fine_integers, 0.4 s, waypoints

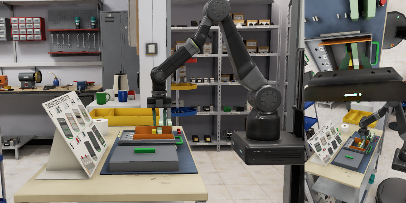R 521 -47 111, -1 3 -100, -100 1 1, 34. Base. Camera 550 1384 413, 0 -99 -14, -100 0 -1
52053,-4692,11073,-21967,22230,374,3445,0,0,0

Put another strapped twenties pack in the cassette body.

51225,-19989,12099,-22084,22233,104,3445,1,1,1
